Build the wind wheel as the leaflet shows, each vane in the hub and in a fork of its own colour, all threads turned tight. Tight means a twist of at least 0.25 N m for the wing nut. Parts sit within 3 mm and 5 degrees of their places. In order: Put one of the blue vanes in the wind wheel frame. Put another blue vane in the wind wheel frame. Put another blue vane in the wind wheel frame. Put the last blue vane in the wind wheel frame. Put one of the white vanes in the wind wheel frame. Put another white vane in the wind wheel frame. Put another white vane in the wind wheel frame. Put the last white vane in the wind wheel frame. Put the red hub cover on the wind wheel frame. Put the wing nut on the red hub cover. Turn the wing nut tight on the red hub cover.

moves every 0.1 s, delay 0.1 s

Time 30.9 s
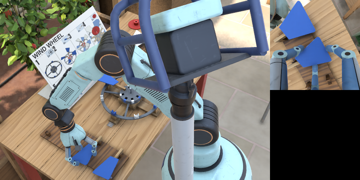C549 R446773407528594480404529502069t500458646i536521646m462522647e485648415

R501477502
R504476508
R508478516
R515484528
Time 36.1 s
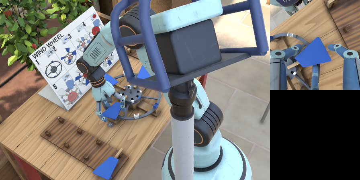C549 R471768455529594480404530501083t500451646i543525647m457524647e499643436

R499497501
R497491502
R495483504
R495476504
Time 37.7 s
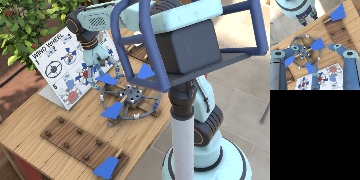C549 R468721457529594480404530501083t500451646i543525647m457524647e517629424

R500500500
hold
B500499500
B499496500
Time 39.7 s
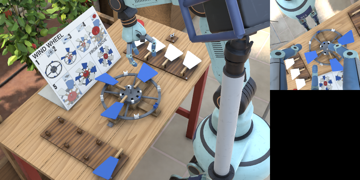C549 R506721491529594480405530501083t500451646i543525647m457524647e554629458

B491466500
B492468500
R499500500 B492471500
B493474500
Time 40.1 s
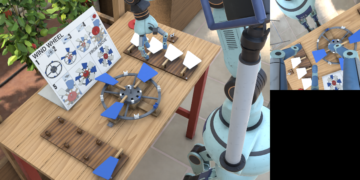C549 R515721500529594480405530501083t500451646i543525647m457524647e563629465

B494478500
B495481500
B495484500
B497488500
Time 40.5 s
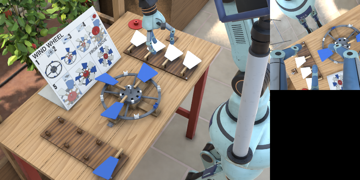C549 R523721507529594480405530501083t500451646i543525647m457524647e570630473

B498492500
hold
hold
hold
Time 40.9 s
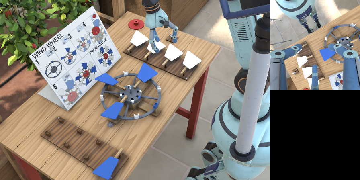C549 R525721509529594480404530501083t500451646i543525647m457524647e573629475

hold
hold
R500501500
R501506499e500506500
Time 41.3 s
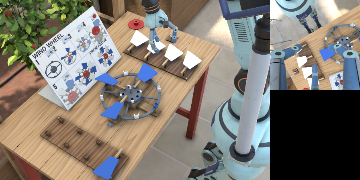C549 R525721509529594480405530501083t500451646i543525647m457524647e573630475

R501514499e501515500
R502520499e501524500
R501523499500500500500e500526500
R500524500e499525500
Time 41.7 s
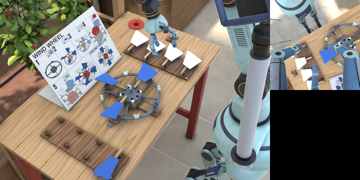C549 R525729508529594480405530501083t500451646i543525647m457524647e573638475

R499521501e500523500
R499519501e501522500
R500519500e501521500
R500519500e500521500
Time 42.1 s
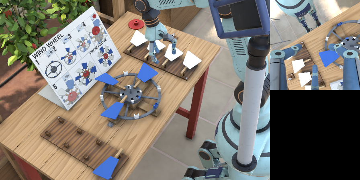C549 R525739508529594480405530501083t500451646i543525647m457524647e573648475

R499519501e500520500
R499519501e500519500
R499519500e500519500
R500517500e501518499
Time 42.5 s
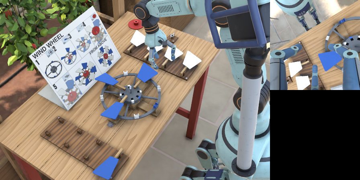C549 R525747509529594480405530501083t500451646i543525647m457524647e573657475

R500513500e502518498
hold
hold
hold
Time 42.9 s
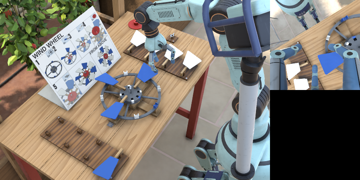C549 R525750509529594480405530501083t500451646i543525647m457524647e574662475

R500502500500500500500
hold
hold
R498500498
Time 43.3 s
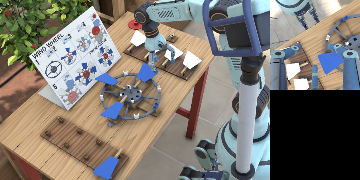C549 R525750509529594480405530501083t500451646i543525647m457524647e574661475

R496501494
R492501483
R488501471
R484502460
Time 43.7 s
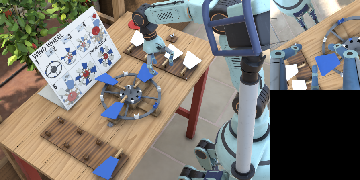C549 R521751501529594481405530501083t500451646i543525647m457524647e574661472

R482502452
R481502449
R481502449499501501500
R479502448
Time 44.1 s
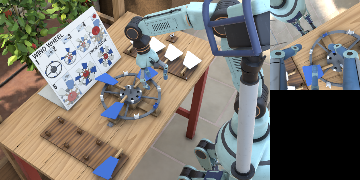C549 R513752479529594481405530501083t500451646i543525647m457524647e573660467

R477502448
R474502448
R473502448
R471502447
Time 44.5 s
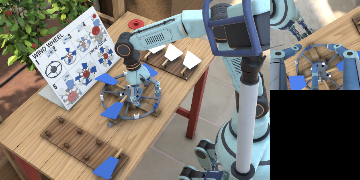C549 R503752456529594481404530502083t500451646i543525647m457524647e566663462

R469502448499501500500
R467502448
R464502448
R463502448499501501500
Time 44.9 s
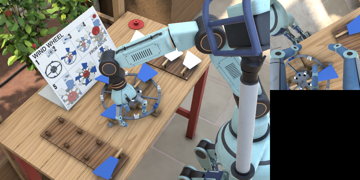C549 R491753436529594481405530502083t500451646i543525647m457524647e557667457

R462502448
R460503448
R459503448
R464507452
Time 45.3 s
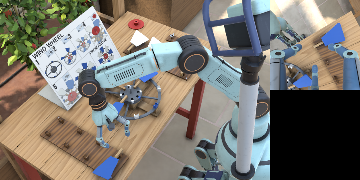C549 R472754409529594481405530503083t500451646i543525647m457524647e538685442

R471511459
R482517472
R492522484
R498518493
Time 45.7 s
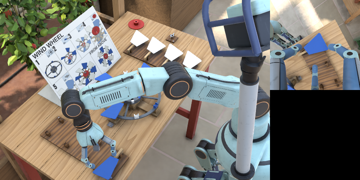C549 R464761396528594480404529503083t500451646i543525647m457524647e529700433

R500511498
R500505500
hold
hold
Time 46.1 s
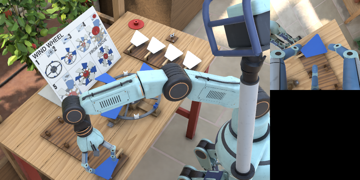C549 R464764395528594480404529503083t500451646i543525647m457524647e529700433

hold
hold
hold
hold
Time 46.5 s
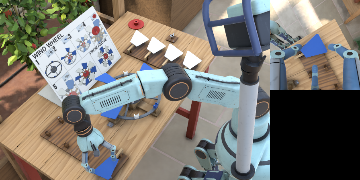C549 R464764395528594480404529503083t500451646i543525647m457524647e529700433

R502509498
R504519496499500500500
R506523495
R506521495
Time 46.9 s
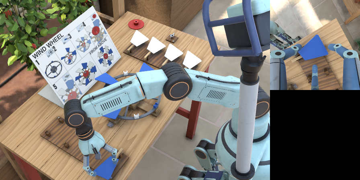C549 R465770394528594479404529503083t500451646i543525647m457524647e530699434

R505516496
R503510498
hold
hold
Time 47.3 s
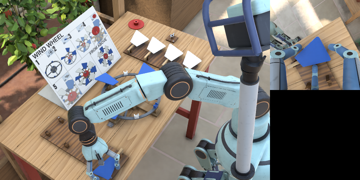C549 R467775393528594479404529503083t500451646i543525647m457524647e530699433

R500500500
hold
Rt500505500i496498500m504498500
R500501500501500499500
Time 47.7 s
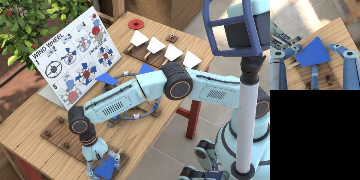C549 R467775393528594479404529503081t500452646i542524647m458524647e530698433

R501502500t500505500i496498500m504498500
Rt500505500i496497500m504498500
Rt500505500i495497500m505498500
Rt500501500i498499500m502499500
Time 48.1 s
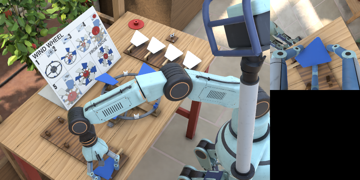C549 R467776393529594480405530503072t500457647i538522647m462522647e530699433

Rt500503500i495497499m506496499
Rt500503499
Rt500506499i494497498m507495498
R500498500i495497499m506495499
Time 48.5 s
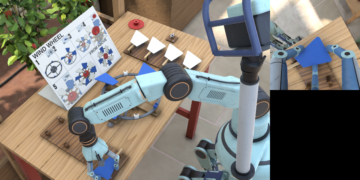C549 R467776393529594480405530503069t500457646i536521647m463522647e530699433

R500497500
R500494500
R500491500
R500481500
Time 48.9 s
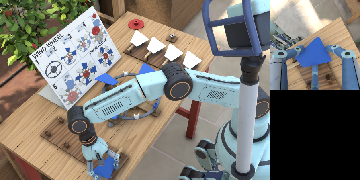C549 R467774393529594480405530503069t500458646i536521646m463522647e530699433

R501472501500499500500
R506470508500495501500
R513474516501490502500
R522482529501482504500
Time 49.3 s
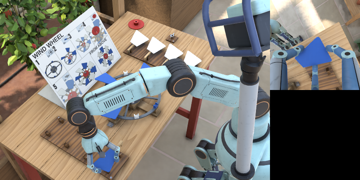C549 R470761396528594483404528496069t500458646i536521646m463522647e534692435

R530490541501474505500
R536494548501470505500
R538495550502468504500
R538496550503467502500
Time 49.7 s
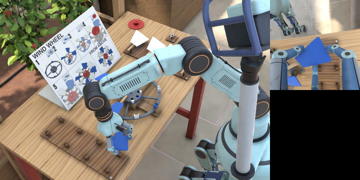C549 R484758417526597495413521455069t500458646i536521646m463522647e548674445

R538496551503466501500
R538496552503466499500
R538496551503467498500i495498499m505494499
R538497550503467497500
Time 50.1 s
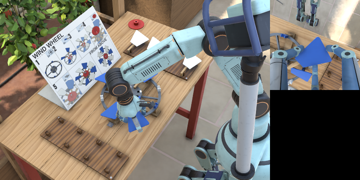C549 R501756440524597511446522419069t500458647i536521646m463522647e564663453

R538497550504468496500
R535499547504470495500
R530504540503474495500
R520512528503482496500
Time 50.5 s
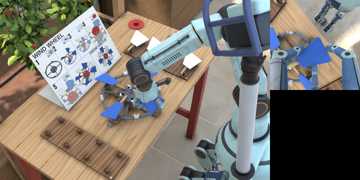C549 R516756461521595525488527405069t500457647i536521646m462521647e579657458

R511519516502490497500
R504517507
R501511502501499500500
Ri497497500m507496499
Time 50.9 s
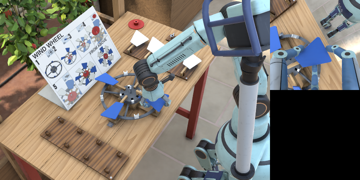C549 R519763465521594528497529404069t500457647i536521646m462521647e578657458

R500501499
hold
hold
hold
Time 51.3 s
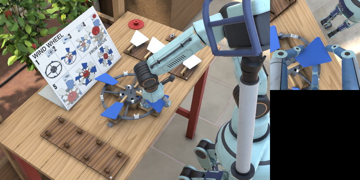C549 R519763465521594528497530405069t500458647i537521647m463522647e578657458

hold
hold
hold
hold
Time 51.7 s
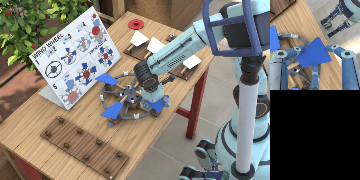C549 R519763465521594528497530405069t500458647i537521647m463522647e578657458

R500503500
R500505500501499500500
R500504500
R500503500
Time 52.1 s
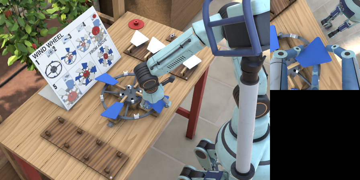C549 R519765465521593529498530405069t500458647i537521647m463522647e577657458

R500503500
R500503500m506494498
R499503500
R499504500
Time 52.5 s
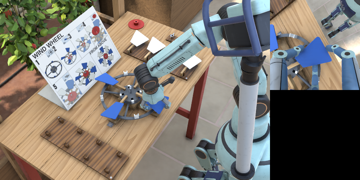C549 R519766465520593529498530405069t500458647i537521647m463521646e576657458

R500504500
R500504500
R500503500
R500502500
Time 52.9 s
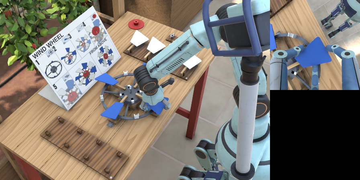C549 R518768465520593529498530405069t500457647i537521647m463521646e575658458

R500501500
hold
hold
hold
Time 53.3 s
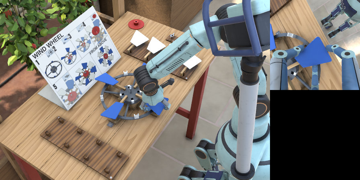C549 R518768465520593529498530405069t500457647i537521647m463521646e575658458

hold
hold
hold
Rt500503500i498499500m503497500
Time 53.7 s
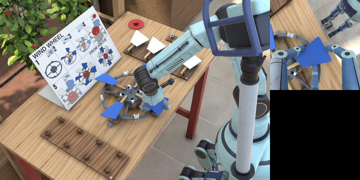C549 R518768465520593529498530405069t500457647i537521647m463521646e575658458

Rt500501500i499500500m501500500
Rt500498500i502501500m498501500
Rt500496500i504502500m496502500
Rt500494500i506503500m495503500
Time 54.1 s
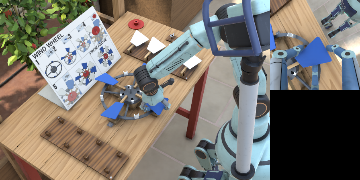C549 R518768465520593529498530405073t500455647i538522647m461523646e575658458

Rm496502500
Ri503502500m498501500
Ri501501500
R500499500
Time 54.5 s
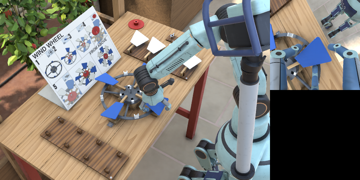C549 R518768465520593529498530405082t500451647i543524647m458524646e575658458

R499496499
R497489497
R494479494
R493473493500502500500
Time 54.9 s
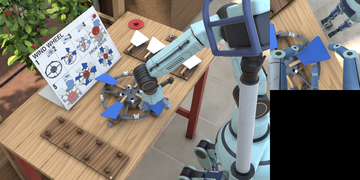C549 R517763464520593529498530405082t500451647i543524647m458524646e577657458

R496471496499505501500
R501477506497512502500
R509490521495522502500
R515501533494530504500
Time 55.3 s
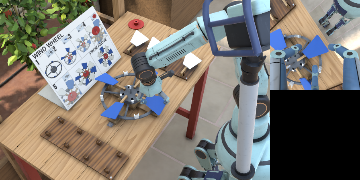C549 R518754466523595521479526406082t500451647i543524647m458524646e581656459

R519507540493535506500
R522508542494538507500
R522508542495539507500
R522506541496539508500
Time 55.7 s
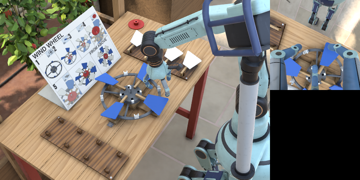C549 R526757484518598499429513431082t500451647i543524647m458524646e588654462

R523504540498539508500
R524502539499539508500
R525501539499539508500
R527499539500539509500
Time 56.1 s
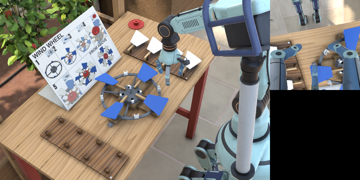C549 R536758501501599488401499485082t500451647i543524647m458524646e594653461

R529498539502539509500
R532496539503539508500
R535494539503539508500
R537493538504538509500
